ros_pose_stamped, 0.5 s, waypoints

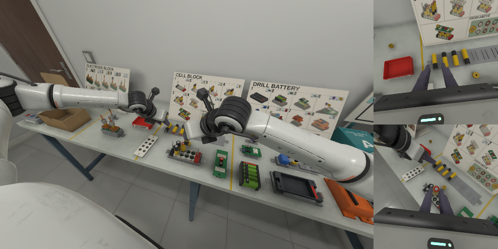R 463 190 164, 33 54 -77, 77 -63 -11, 20. L 556 388 87, 57 8 -82, 14 -99 0, 37. Base. Head 27 40. Camera 146 39 514, 68 35 -64, 46 -89 0
right_pose: {position: {x: 0.4630, y: 0.1904, z: 0.1638}, orientation: {x: -0.858, y: -0.388, z: -0.280, w: 0.188}}
right_gripper: {position: 0.0197}
left_pose: {position: {x: 0.5563, y: 0.3878, z: 0.0866}, orientation: {x: -0.950, y: -0.069, z: -0.302, w: 0.020}}
left_gripper: {position: 0.0368}
base: {forward: 0.0000, left: 0.0000, turn_left: 0.000}
head: {pan: 0.473, tilt: 0.696}

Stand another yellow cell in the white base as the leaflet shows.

right_pose: {position: {x: 0.4502, y: 0.2153, z: 0.1286}, orientation: {x: -0.848, y: -0.436, z: -0.269, w: 0.136}}
right_gripper: {position: 0.0000}
left_pose: {position: {x: 0.5574, y: 0.3913, z: 0.0644}, orientation: {x: -0.951, y: -0.079, z: -0.299, w: 0.025}}
head: {pan: 0.471, tilt: 0.697}
